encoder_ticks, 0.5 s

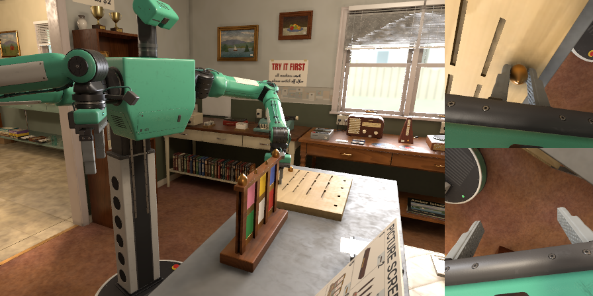R joints 103 81 -93 123 -83 97 -12, 436 -410 320, 0 0 -100, 82 -58 0, 110. L joints 64 77 -96 120 68 -66 -12, 409 398 45, 0 -1 -100, -86 -51 0, 25. Torso joints 723. Base. Camera 1106 -704 527, -66 71 -25, 73 68 1
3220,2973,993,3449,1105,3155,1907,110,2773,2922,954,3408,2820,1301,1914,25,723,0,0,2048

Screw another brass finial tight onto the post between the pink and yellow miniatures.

3220,2973,992,3449,1105,3155,1907,110,2797,2925,982,3436,2848,1253,1966,0,723,0,0,2048
